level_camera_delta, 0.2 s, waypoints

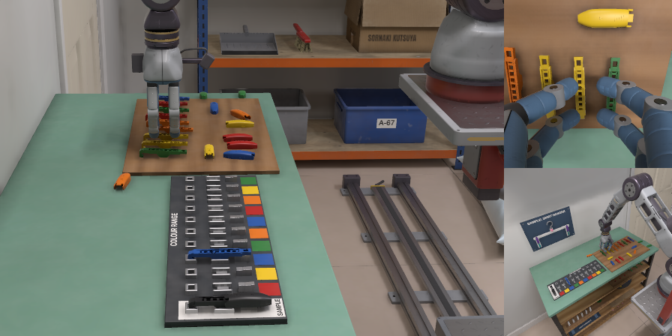R -149 457 1294, 0 100 0, 10 0 -99, 17, tips 18 -17 146, 18 17 146, -18 17 147, -18 -17 147. Base. Camera 511, 1 38 92, 100 -2 0

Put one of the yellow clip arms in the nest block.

R497506509500500501501t500501500i500500500m500500500r500500500 B500500500
